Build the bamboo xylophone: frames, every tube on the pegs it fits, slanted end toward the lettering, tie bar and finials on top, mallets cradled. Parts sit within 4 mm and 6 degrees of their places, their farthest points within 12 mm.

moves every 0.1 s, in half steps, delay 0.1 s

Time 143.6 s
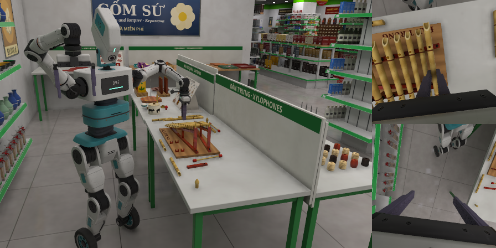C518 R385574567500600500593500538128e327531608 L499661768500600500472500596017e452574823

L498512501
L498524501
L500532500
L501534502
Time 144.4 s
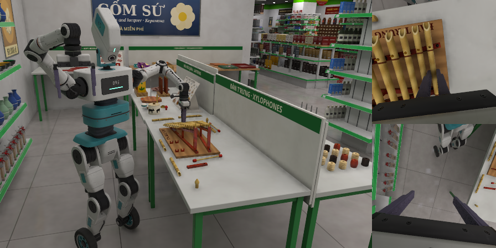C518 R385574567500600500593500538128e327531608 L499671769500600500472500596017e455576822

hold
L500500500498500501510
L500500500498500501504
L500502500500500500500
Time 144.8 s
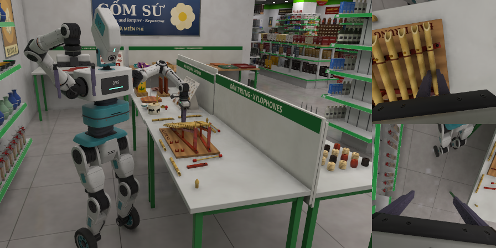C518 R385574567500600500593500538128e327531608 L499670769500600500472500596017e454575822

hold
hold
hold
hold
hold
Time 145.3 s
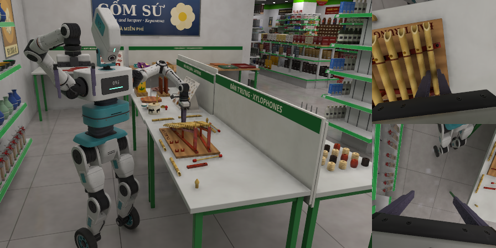C518 R385574567500600500593500538128e327531608 L499671769500600500472500596021e454575822

L500472500
L501444502500500500510
L502438515e473494513
L504450535e467490515
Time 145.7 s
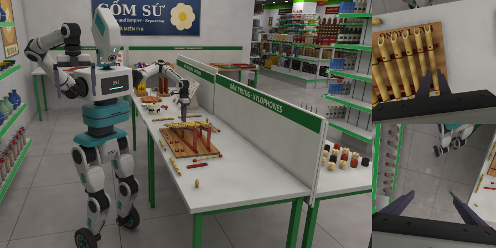C518 R385574567500600500593500538128e327531608 L499661770500600500473500596021e451574824

L511472570
L518492601500498500500
L520508621
L518516626500498500500
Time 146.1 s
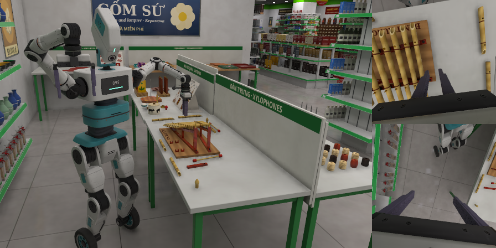C518 R385574567500600500593500538128e327531608 L503659790500600500472500596031e441569827

L519520628
L521520627502498499500
L521520627e496514505
L520520625502498499500
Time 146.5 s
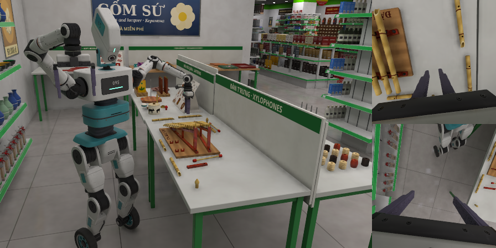C518 R385574567500600500593500538128e327531608 L507663818500600499470501595031e438569828

L520520625500498500500
L520520625503498501500
L519526616503498501500
L517530599502498499500
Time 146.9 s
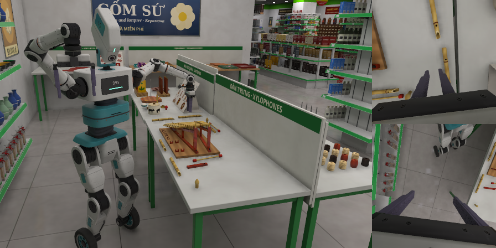C518 R385574567500600500593500538128e327531608 L511668845499600499468501595031e444575828

L511532566
L508530533
L504518511
hold
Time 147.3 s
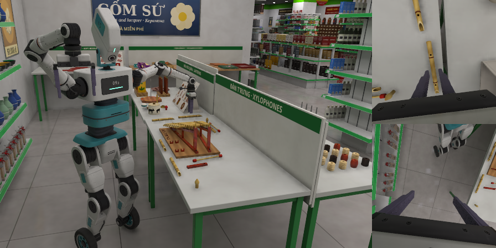C518 R385574567500600500593500538128e327531608 L513673854500600499468501595031e449579826

hold
L501510497
L501520495502498499500
L501530495
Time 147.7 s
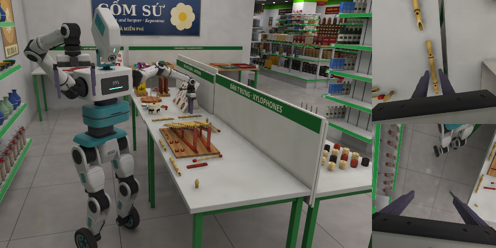C518 R385574567500600500593500538128e327531609 L513676854500600500467500595031e449580826

L501536497
L502532499
L500522500
L500510500
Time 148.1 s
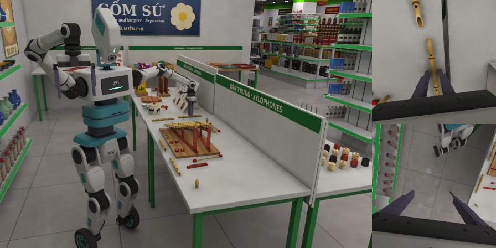C518 R385574567500600500593500538128e327531609 L513682853500600500467500594031e452582825

hold
L500500500
L500500500500500500469
L500500500
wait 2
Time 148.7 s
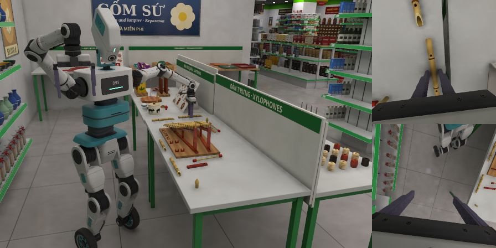C518 R385574567500600500593500538128e327531609 L513683853500600500467500594018e452582824

hold
hold
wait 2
L500484500
L500466496500502500500
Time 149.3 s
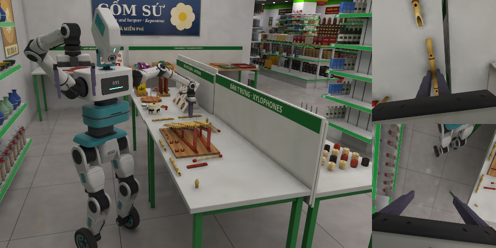C518 R385574567500600500593500538128e327531609 L513681853500600500467500594017e451581825

L498444473500516500500
L500428449500534500500
L503430417501552502500
L503444394499566503500
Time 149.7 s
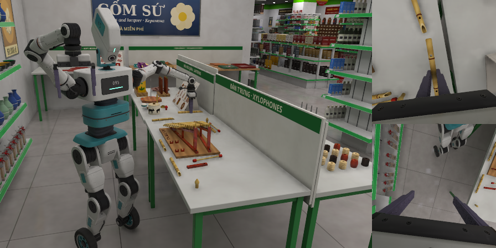C518 R385574567500600500593500538128e327531609 L513667843500600501491499600017e444575827

L504458384498572501500
L503466382498572501500
L503472382498572501500
L503474382498574501500e511512498
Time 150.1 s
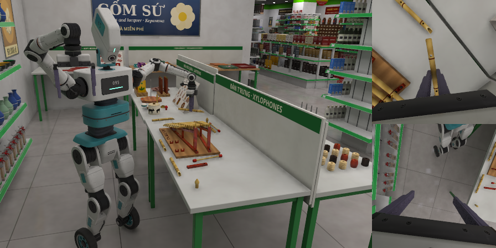C518 R385574567500600500593500538128e327531609 L514659817500600501544499590017e442572828

L505476381498574501500
L505476381498572501500
L504476384498572501500
L503474382498572501500
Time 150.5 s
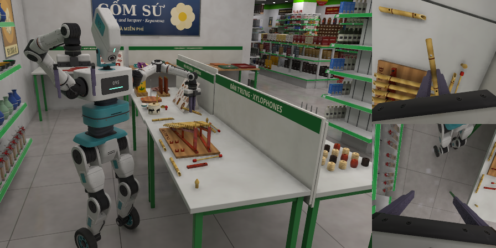C518 R385574567500600500593500538128e327531609 L515654791500600500585499552017e449576825

L503474382500572500500
L503476382500574500500
L504476384498574501500
L504476384498572501500
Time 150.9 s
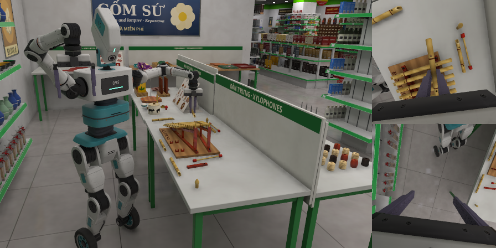C518 R385574567500600500593500538128e327531609 L515648765500600500600500498017e462583818

L504474384500572500500
L503474382499572498500
L503476382497572499500
L504476384498572501500e566522408
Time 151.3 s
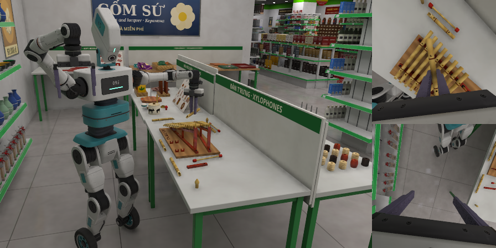C518 R385574567500600500593500538128e327531609 L516642739500600500584499445017e478591803

L504478384500574500500e558514406
L504486384499572498500
L503504394499566498500
L503520410499556498500
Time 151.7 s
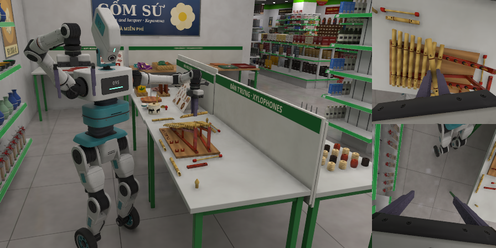C518 R385574567500600500593500538128e327531609 L516640715500600500544500410017e489594781

L502530443499536498500
L501530474500516500500
L500520493
hold
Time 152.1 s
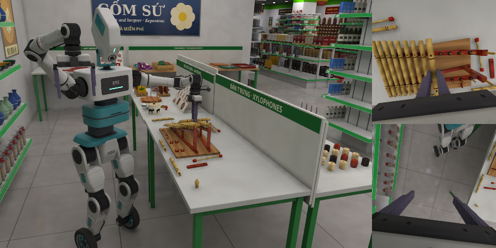C518 R385574567500600500593500538128e327531608 L517645707500600500528500404017e491597774

hold
hold
L499512503
L500524504500502500500
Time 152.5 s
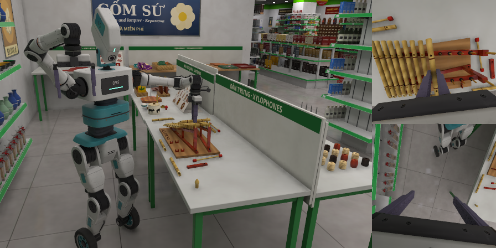C518 R385574567500600500593500538128e327531608 L517646707500600500528500404017e490597775

L501532502
L500532500
L500528500
L501520502
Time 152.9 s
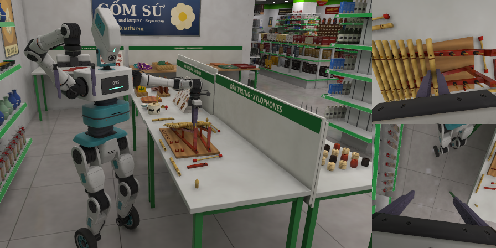C518 R385574567500600500593500538128e327531608 L517653707500600500527500404017e490599776

L500510500
L500504500
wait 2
L500500500500500500510
L500500500500500500505
hold
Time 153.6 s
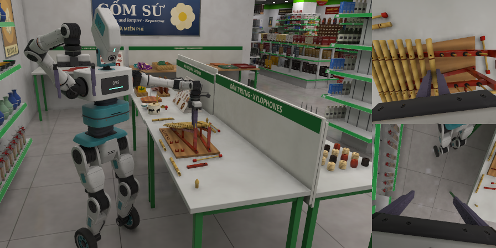C518 R385574567500600500593500538128e327531608 L517655707500600500527500404017e490600776

hold
hold
hold
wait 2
L500472500500500500506
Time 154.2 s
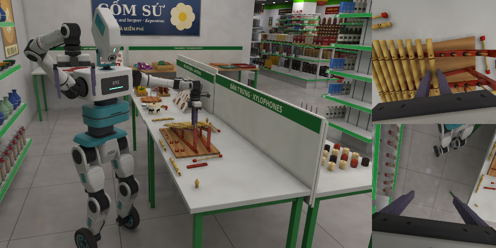C518 R385574567500600500593500538128e327531608 L517655707500600500527500404022e490600776

L499440498500498500509
L498414492500496500500e510462485
L493400481498490501500e512446477
L483400455499476503500e515428459
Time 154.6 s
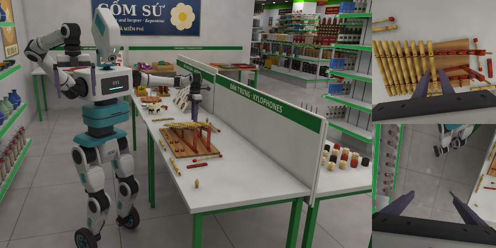C518 R385574567500600500593500538128e327531609 L516637705500600499531499405031e491592773

L474412427499462505500e512418437
L467442401497450506500e508438423
L462476383495442507500e503466415
L460506377494438506500
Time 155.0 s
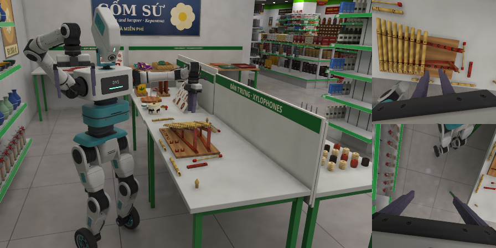C518 R385574567500600500593500538128e327531608 L509624685496600496562500422031e493579757

L460520377494436506500
L461534379493436504500
L462544381490438503500
L463552382490440503500e482516422
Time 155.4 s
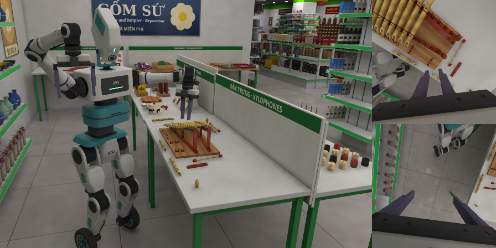C518 R385574567500600500593500538128e327531609 L500631658496599490591500459031e491582737

L465558386491442501500e477522421
L469564391491444501500e473534423
L470574397491446501500e466540427
L475586406492452498500
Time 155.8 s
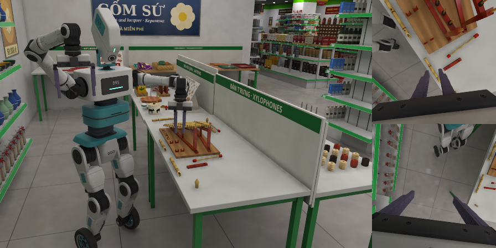C518 R385574567500600500593500538128e327531609 L493645634500599484600500501031e484588719

L477596418492458498500
L483604440495468499500
L491600461495480499500
L497578479496490498500
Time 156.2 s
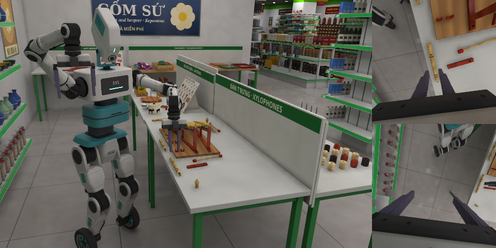C518 R385574567500600500593500538128e327531609 L488666620505598481597500525031e476598708

L500550493
L502524499
hold
hold
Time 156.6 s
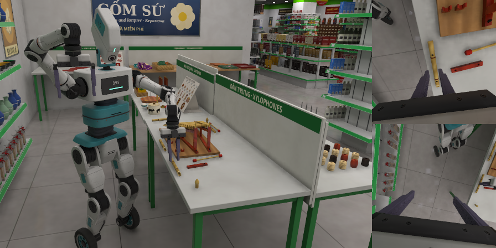C518 R385574567500600500593500538128e327531609 L488673619506598480596499527031e474601707

hold
L502508499498498501500
L505520497
L506532499
